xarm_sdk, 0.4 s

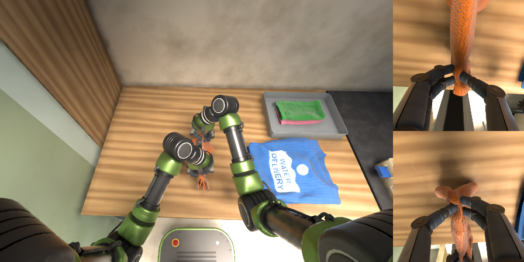R 532 -25 132, 0 1 -100, -4 -100 -1, 3, tips 0 -10 142, 12 11 144, -12 10 144. L 371 -13 132, 2 1 -100, -5 -100 -1, 5, tips 0 9 142, 12 -15 146, -12 -10 145. Base. Head 0 57. Camera 103 0 860, 54 0 -84, 0 -100 0
right.set_servo_cartesian([531.6, -24.5, 132.1, -179.2, -0.2, -2.4])
right.set_gripper_position(24)
right.move_thumb(0.0, -10.2, 142.3)
right.move_index(11.5, 10.5, 144.2)
right.move_middle(-11.5, 10.3, 144.5)
left.set_servo_cartesian([370.9, -12.9, 131.7, -179.2, -1.2, -3.1])
left.set_gripper_position(31)
left.move_thumb(0.0, 9.2, 142.2)
left.move_index(11.5, -14.7, 146.0)
left.move_middle(-11.5, -10.2, 144.6)
base.move(0.0, 0.0, 0.0)
head.move(0.1, 57.4)

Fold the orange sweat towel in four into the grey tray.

right.set_servo_cartesian([530.0, -35.8, 163.1, -176.2, 0.0, -7.8])
right.set_gripper_position(0)
right.move_thumb(0.0, 5.3, 134.4)
right.move_index(11.5, -1.2, 139.3)
right.move_middle(-11.5, -2.1, 139.3)
left.set_servo_cartesian([373.7, 2.4, 162.2, -171.5, -6.9, -14.3])
left.set_gripper_position(0)
left.move_thumb(0.0, -6.3, 134.9)
left.move_index(11.5, 2.4, 139.0)
left.move_middle(-11.5, 2.8, 139.7)
